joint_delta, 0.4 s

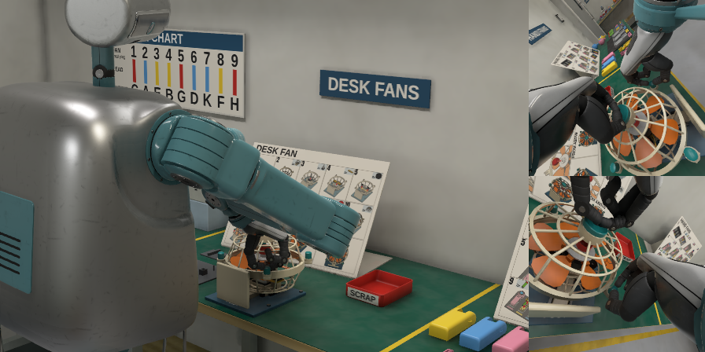R joints 62 18 -85 114 24 -113 111, 418 -65 893, -1 0 -100, 88 -47 -1, 2, tips 18 34 107, 18 58 109, 6 43 70. L joints 68 24 -68 91 75 -63 -17, 493 7 948, 0 -2 -100, -26 96 -2, 0, tips 18 -40 105, 20 -50 106, 6 -45 63. Torso joints 332. Base. Camera -754 -1112 1478, 72 65 -23, 67 -74 1

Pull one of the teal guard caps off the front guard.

R514496514508516484496498t502520487i505480486m500500495 L493498492491494503495500t503482489i504516489m500500500 B500500500
